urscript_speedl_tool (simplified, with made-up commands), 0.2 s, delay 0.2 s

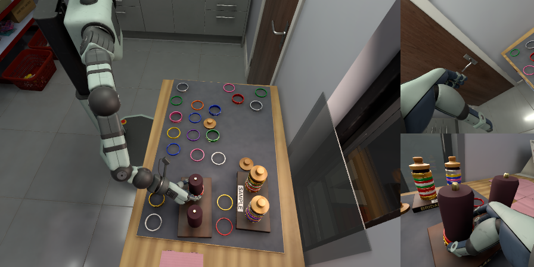R -17 838 315, 61 66 43, 58 -1 -82, 37, tips 14 5 105, 12 72 105, 5 38 53, -9 36 47. L -2 461 1049, 0 100 0, -98 0 -18, 81, tips 13 10 103, 18 -89 104, 3 -89 105, -11 -90 102. Base. Camera 893, 1 83 56, 100 -1 0

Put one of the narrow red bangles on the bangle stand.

right: speedl(in_tool([0.008, -0.007, -0.033, 0.00, 0.00, 0.00]), a=5)
right: rq_move(128)
right: set_thumb([0.001, -0.012, 0.000])
right: set_index([0.000, 0.012, 0.000])
right: set_middle([0.000, 0.000, 0.000])
right: set_ring([0.000, 0.000, 0.000])
left: speedl(in_tool([0.000, 0.000, 0.000, 0.00, 0.00, 0.00]), a=5)
left: rq_move(0)
left: set_thumb([0.000, 0.000, 0.000])
left: set_index([0.000, 0.000, 0.000])
left: set_middle([0.000, 0.000, 0.000])
left: set_ring([0.000, 0.000, 0.000])
set_base([0.000, 0.000, 0.00])
